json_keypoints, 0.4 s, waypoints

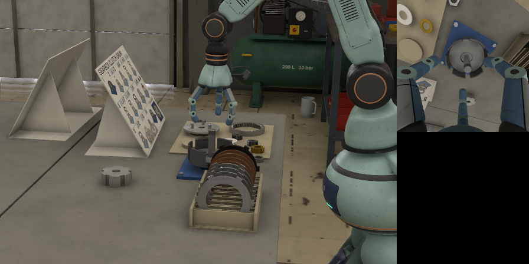R 370 -98 150, 2 -1 -100, 25 97 -1, 92, tips 0 -57 146, 45 26 147, -46 26 147. Base. Camera 479 1670 644, -4 -96 -29, -100 3 1
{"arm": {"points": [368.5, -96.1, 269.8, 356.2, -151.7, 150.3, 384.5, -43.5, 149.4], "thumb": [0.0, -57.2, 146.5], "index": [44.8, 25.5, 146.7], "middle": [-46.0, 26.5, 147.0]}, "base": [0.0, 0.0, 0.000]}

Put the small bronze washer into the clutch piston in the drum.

{"arm": {"points": [339.7, -171.5, 255.4, 316.5, -205.4, 135.5, 364.2, -139.5, 135.3], "thumb": [0.0, -42.7, 146.5], "index": [31.5, 17.8, 146.7], "middle": [-30.4, 17.6, 147.0]}}
